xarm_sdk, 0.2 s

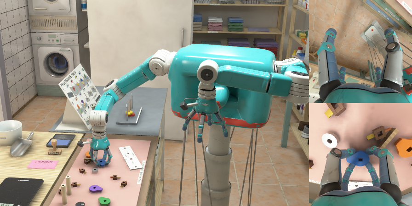R 262 -481 24, 1 0 -100, -100 2 -1, 38, tips 0 -25 123, 25 0 122, 0 26 122, -26 0 122. L 418 24 330, 0 0 -100, 0 -100 0, 126, tips 0 73 123, 73 0 123, 0 -73 123, -73 0 123. Base. Camera 1638 296 902, -87 -33 -35, -35 94 0
right.set_servo_cartesian([262.0, -480.9, 24.1, -179.7, 0.1, -91.1])
right.set_gripper_position(254)
right.move_thumb(0.0, -25.1, 122.6)
right.move_index(25.2, 0.0, 122.4)
right.move_middle(0.0, 26.0, 122.3)
right.move_ring(-26.3, 0.0, 122.3)
left.set_servo_cartesian([418.4, 24.0, 329.5, -180.0, 0.1, 0.0])
left.set_gripper_position(850)
left.move_thumb(0.0, 72.7, 123.1)
left.move_index(72.8, 0.0, 123.1)
left.move_middle(0.0, -72.8, 123.1)
left.move_ring(-72.8, 0.0, 123.1)
base.move(0.0, 0.0, 0.0)

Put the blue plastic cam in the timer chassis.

right.set_servo_cartesian([261.3, -481.3, 33.5, -179.7, 0.1, -91.1])
right.set_gripper_position(154)
right.move_thumb(0.0, -19.0, 120.4)
right.move_index(16.9, 0.0, 119.6)
right.move_middle(0.0, 17.1, 119.0)
right.move_ring(-17.8, 0.0, 119.4)
left.set_servo_cartesian([418.3, 24.0, 329.6, -180.0, 0.0, 0.0])
base.move(-0.1, 0.0, 0.0)
